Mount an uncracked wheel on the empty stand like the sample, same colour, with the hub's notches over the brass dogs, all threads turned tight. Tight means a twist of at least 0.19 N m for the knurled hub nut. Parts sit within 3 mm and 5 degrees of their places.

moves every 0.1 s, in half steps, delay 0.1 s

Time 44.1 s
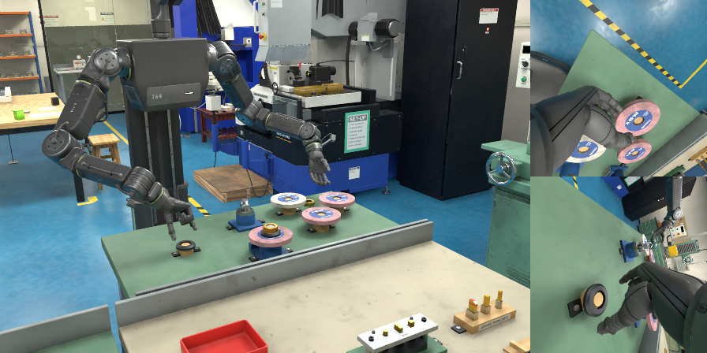C517 R436648583533591475558501581050t513497605i512583606m505536562r492534555l482533550e347590607 L553640681524517405504402483035t513482604i518435605m503434605r490436602l477434592e480591757

L499548490t500492498i500506499m500503499
L502538486t500502500i500501500m500501500
L502530482i500499500
L503522480t500506501
L503514480
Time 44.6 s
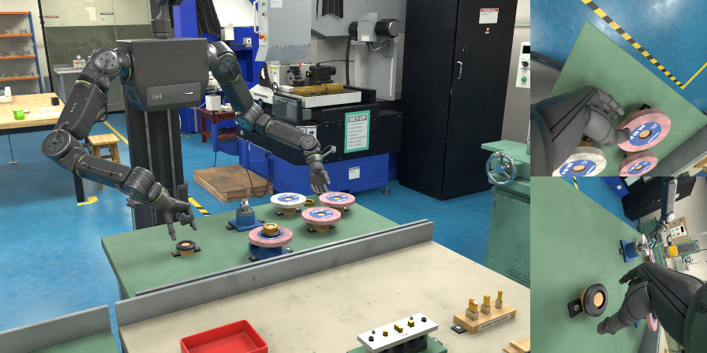C517 R436648583533591476558501581050t513497605i512583606m505536562r492534555l482533550e347590607 L553650679524517405504402483027t513480604i518441605m503439605r490439602l477437592e481595752

L503508478
L505504476
L506502473
L506500473
L505498476
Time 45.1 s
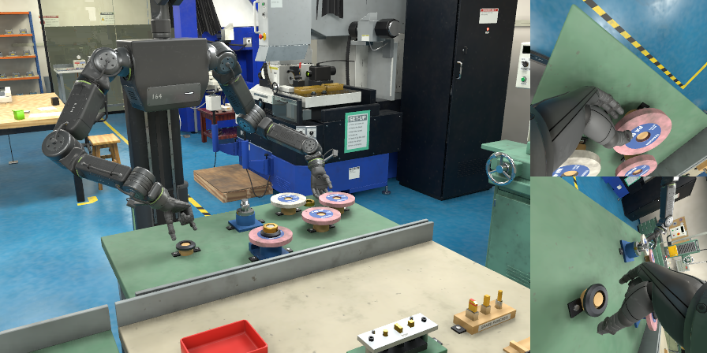C517 R436648583533591475558501581050t513497605i512583606m505536562r492534555l482533550e347590607 L554652674525517405504402483030t513482604i518440605m503439605r490439602l477437592e483596748

L503498480
L502498484
L501498490
L501498494
hold
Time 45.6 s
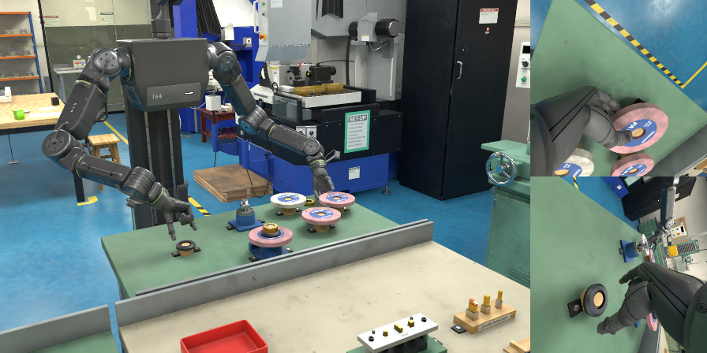C517 R436648583533591476558501581050t513497605i512583606m505536562r492534555l482533550e347590607 L555652670525518405504402483030t513482604i518440605m503439605r490439602l477437592e484597745

hold
hold
L498500500t500498500i500502500m500503500r500503500l500503500
Lt500496500i500504500m500505500r500505500l500506500
L500500500t500496500i500504500m500505500r500505500
L500500500t500496500i500504500m500505500r500505500l500505500
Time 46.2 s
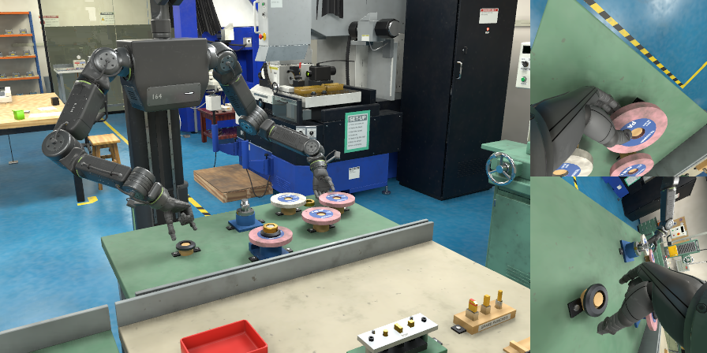C517 R436648583533591476558501581050t513497605i512583606m505536562r492534555l482533550e347590607 L556652669525518405504402483024t513479604i518442605m503443605r490442602l477441592e485597745

Lt500497500i500504500m500505500r500505500l500505500
Lt500497500i500504500m500505500r500505500l500505500
Lt500497500i500505500m500500499r500501500l500505500
Lt500497500i500505500m500499500l500505500
Lt500496500i500501500l500505500
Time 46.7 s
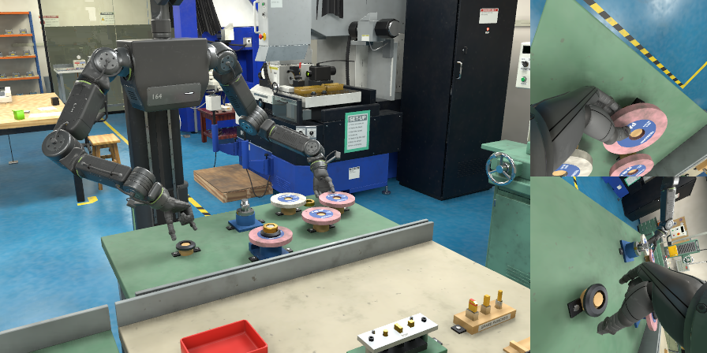C517 R436648583533591476558501581050t513497605i512583606m505536562r492534555l482533550e347590607 L556652669525518405504402483014t513475604i518448606m503447605r490447603l476449592e485597744

Lt500496500i500500499l500505500
Lt500496501i500499500l500505500
Lt500496500l501500500
Lt501486494i499509497m500505498r500503499l501498500
Lt503473485i499519492m500509496r500505498
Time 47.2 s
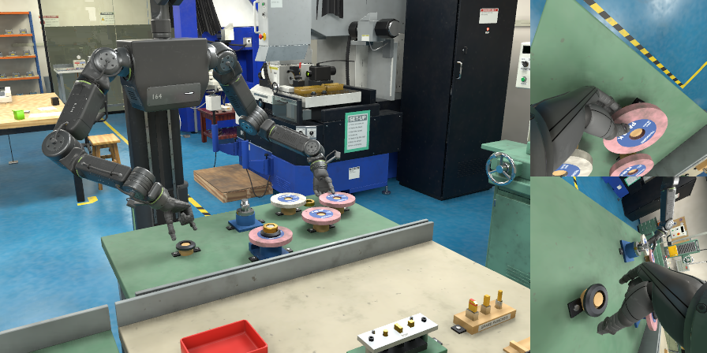C517 R436648583533591476558501581050t513497605i512583606m505536562r492534555l482533550e347590607 L556652669525518405504402483011t513470605i518447606m503446606r489446603l476454592e485597744

L498496502497500496500t505464476i499525488m500513494r501508497
L498492502491500491500t505466478l501500499
L498484502484500486500m501512495r501507498l501502499
L496472501480502481500t505466478
L494458501479502479500t504468481i499523490m501510496r500504499l500501500
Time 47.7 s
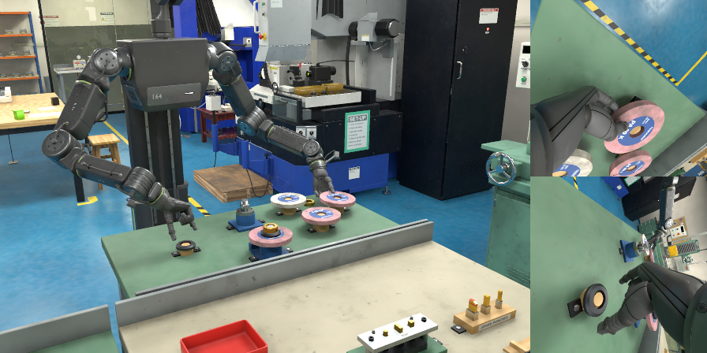C517 R436648583533591476558501581050t513497605i512583606m505536562r492534555l482533550e347590607 L556651669525512404499401488007t514467603i517448605m503449605r490450602l477454591e483598745

L490444499481502479500t501475486i500519492m501507497r500502500l500499500
L476430495484504484500t500475487m501506498r500501500e474494529
L459420486487508488500t501472485i497519492r500502499e475488537
L432422479491514493500t502467481m500507497r500504499e472486541
L409434470494520497500t503463477i495519491m500508496r500505498e467486538
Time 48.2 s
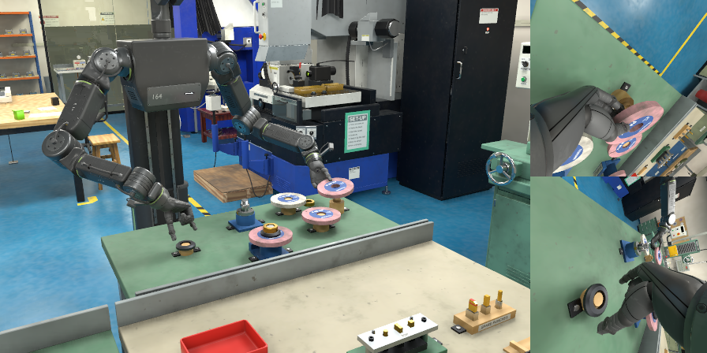C517 R436648583533591476558501581050t513497605i512583606m505536562r492534555l482533550e347590607 L552639668523499403488401498008t514470604i521450605m504449604r490449602l477453591e478598749

L388456463496524499500t504462476i496521490e462492529
L374476459498526500500t504463476m500508497e459496523
L367490456498528500500i499523489e457500516
L363498453498528500500e458500511
L361500453498530500500
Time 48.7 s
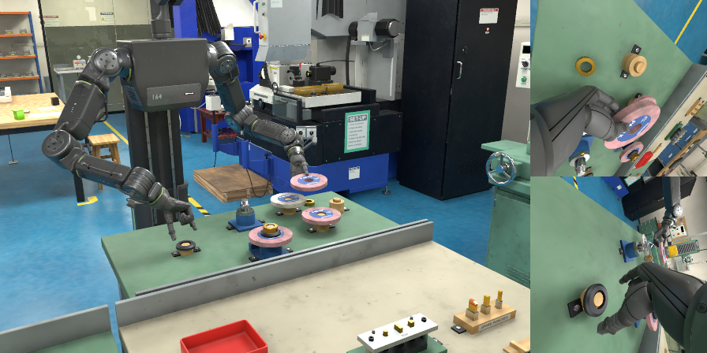C517 R436648583533591476558501581050t513497605i512583606m505536562r492534555l482533550e347590607 L529632660507498400487401501007t514469604i518449605m503450604r489451601l477453591e470596755

L361502453498530500500
L361502453498530500500
L363504455498530500500
L365504456498530500500
L371504456498528500500
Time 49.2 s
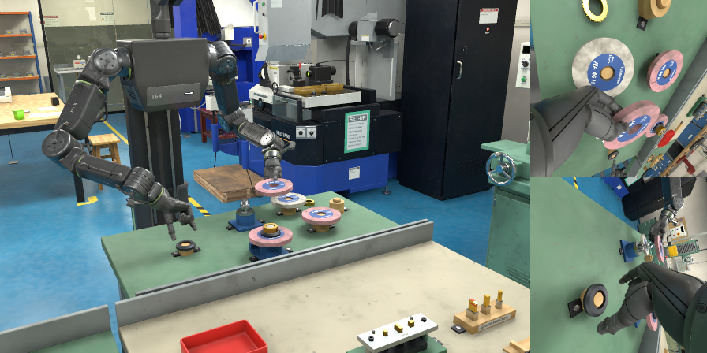C517 R436648583533591476558501581050t513497605i512583606m505536562r492534555l482533550e347590607 L502633650488498401488401504007t514469604i518449605m503450604r489451601l477453591e462597755

L390508463498524500500
L413512472498520500500
L446514483
L471514492
hold
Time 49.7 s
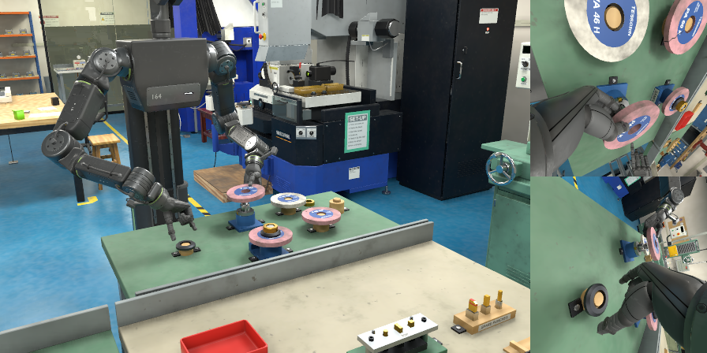C517 R436648583533591476558501581050t513497605i512583606m505536562r492534555l482533550e347590607 L483636643474497404488401506007t514469604i518449605m503450604r489451601l477453591e456599752

hold
hold
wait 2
L500498502498500502500
L498500502496500503500t503463476r501503499
L500504502493500507500
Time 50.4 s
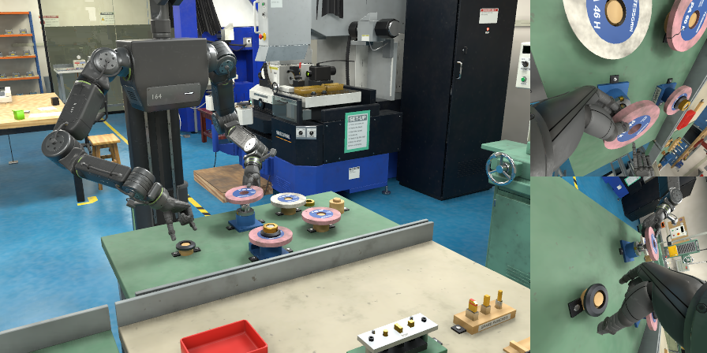C517 R436648583533591476558501581050t513497605i512583606m505536562r492534555l482533550e347590607 L482636643473497404488401506007t514469604i518449605m503450604r489451601l477453591e456599752

L498510502491500509500
L500512502488500513500
L500512502488500511500
L502512502
L502512502
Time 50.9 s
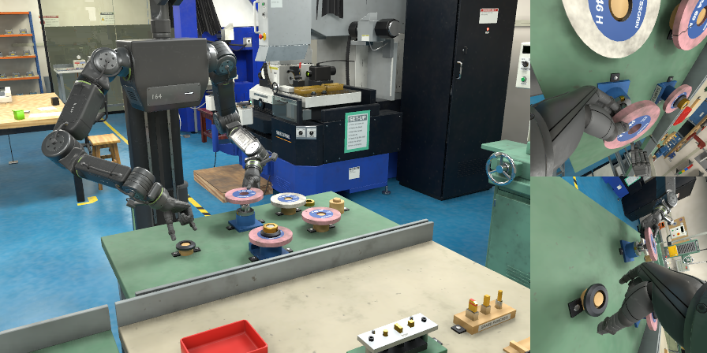C517 R436648583533591476558501581050t513497605i512583606m505536562r492534555l482533550e347590607 L482638643474490404494401512007t514469604i518449605m503450604r490450601l477453591e458599752

L500512502
L498514502
L498514502500500500500
L498514502
L500514502
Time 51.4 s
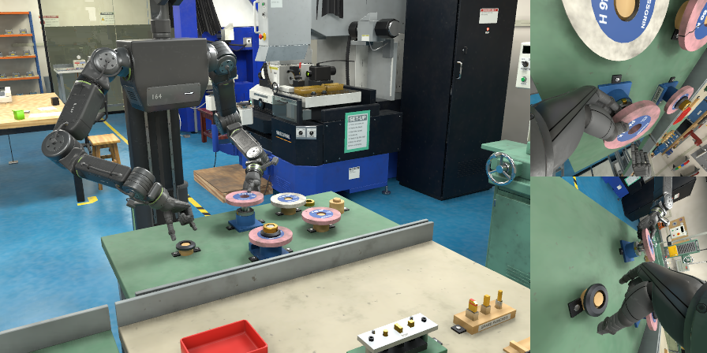C517 R436648583533591476558501581050t513497605i512583606m505536562r492534555l482533550e347590607 L482641643474488404496401513007t514469604i518449605m503450604r490450601l477453591e459599751

L500512502
L500514502
L498514502
L498514502
L498512502
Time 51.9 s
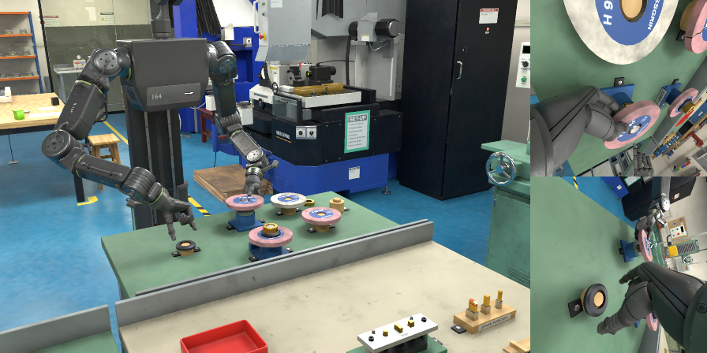C517 R436648583533591476558501581050t513497605i512583606m505536562r492534555l482533550e347590607 L482644643474489404495401513007t514469604i518449605m503450604r490450601l477453591e459600750

L500514502
L500512502
L500514502
L500514502
L500512502
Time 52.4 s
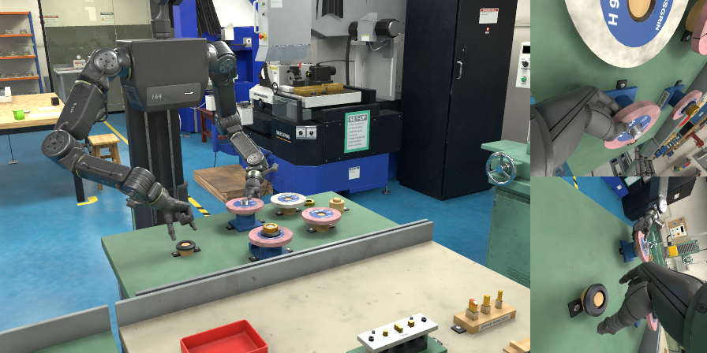C517 R436648583533591476558501581050t513497605i512583606m505536562r492534555l482533550e347590607 L482647643474489404495401513007t514469604i518449605m503450604r490450601l477453591e459600749

Lt502463475i498524488r500502500
L498504502
hold
Lm501508497r500505498
hold
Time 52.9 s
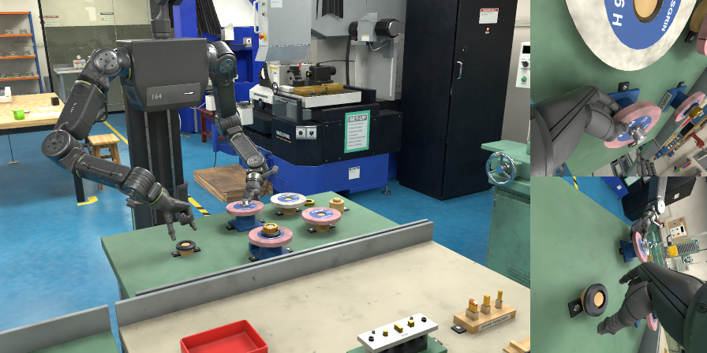C517 R436648583533591476558501581050t513497605i512583606m505536562r492534555l482533550e347590607 L482649643474489404495401513007t513469604i518449605m503449604r490449602l477453591e459601749

hold
hold
L500498502
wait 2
R500504502 L502500502t501472486i499517493m500505499r501503499
R500510502 Lt500491497i499505498m500502499r500501500
R500520502 Lt500501500i499499500m500499500r500499500l500499500
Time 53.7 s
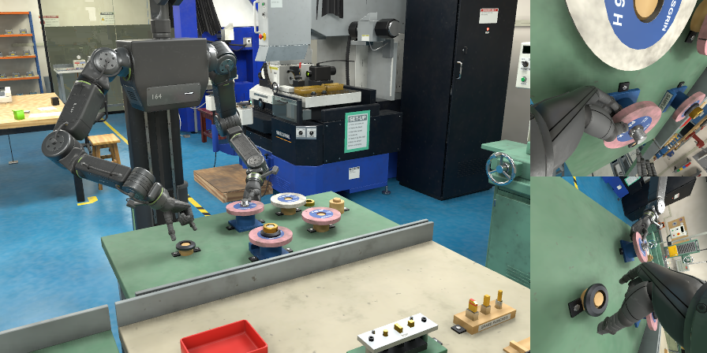C517 R436648583533591476558501581050t513497605i512583606m505536562r492534555l482533550e347590607 L482649643474489404495401513008t513469604i519449605m503449605r490450602l477453591e459601749

R500530502 L500498502i499498500r500498500l500498500
R500534502 Lt499501499i500498500m500498500r500497500l500497500
R500536502 L499498504t500501499i500498500m500497500r500497500l500497500
R500530502 L501498510t500508500i500494500m500493500r500494500l500492500
R500522502 L506498519t500511500i500491500m500492500r500492500l499490501
